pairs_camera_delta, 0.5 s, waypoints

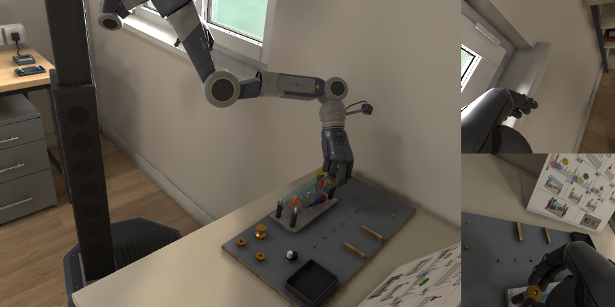R 285 69 1041, -8 85 53, 15 53 -83, 14, tips 16 32 124, 23 61 125, 6 62 124, -10 40 64, -21 40 58. L -139 -389 1405, -25 83 50, -97 -18 -19, 96, tips 15 12 123, 21 -106 124, 4 -106 125, -13 -107 122, -28 -104 102. Base. Camera 671, 8 -85 -53

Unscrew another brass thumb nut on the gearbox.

R: position x=+1 y=-1 z=-2 rotation rx=+4.6 ry=-47.2 rz=-29.8 grip=-14 thumb thumb_x=+0 thumb_y=+8 thumb_z=-2 index index_x=-1 index_y=-4 index_z=+0 middle middle_x=+0 middle_y=-4 middle_z=-1 ring ring_x=+0 ring_y=+0 ring_z=-3 little little_x=+1 little_y=+0 little_z=-3 | L: position x=-1 y=+0 z=-1 rotation rx=+0.1 ry=+0.0 rz=+0.0 | base forward=+0 left=+0 turn_left=+0.0
